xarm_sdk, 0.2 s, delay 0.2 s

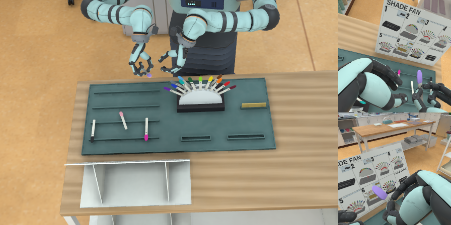R 601 -139 327, 40 55 -74, 70 -70 -15, 1, tips 15 28 91, 15 47 92, 5 37 55. L 577 -82 361, 0 -85 -52, -60 -42 68, 16, tips 13 -25 104, 20 -53 105, 5 -53 105. Base. Camera 1625 192 1605, -56 -14 -82, -17 98 -6
right.set_servo_cartesian([600.9, -138.7, 327.2, -168.7, -41.4, 37.4])
right.set_gripper_position(10)
right.move_thumb(15.3, 28.5, 90.8)
right.move_index(15.4, 46.8, 92.0)
right.move_middle(5.4, 37.2, 55.2)
left.set_servo_cartesian([577.4, -81.7, 361.0, 127.5, -30.8, -21.3])
left.set_gripper_position(164)
left.move_thumb(12.9, -25.0, 104.4)
left.move_index(19.6, -53.1, 105.0)
left.move_middle(5.1, -53.1, 104.7)
base.move(0.0, 0.0, 0.0)

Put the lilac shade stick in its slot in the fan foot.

right.set_servo_cartesian([601.0, -138.8, 327.2, -168.7, -41.4, 37.5])
right.set_gripper_position(0)
right.move_thumb(15.6, 32.7, 88.7)
right.move_index(15.7, 43.7, 90.4)
right.move_middle(5.4, 37.3, 55.2)
left.set_servo_cartesian([610.9, -90.5, 359.8, 120.9, -17.9, -7.2])
left.move_thumb(12.7, -25.6, 104.7)
left.move_index(19.6, -52.9, 105.1)
left.move_middle(5.1, -53.3, 104.8)
base.move(-0.1, 0.0, 0.0)
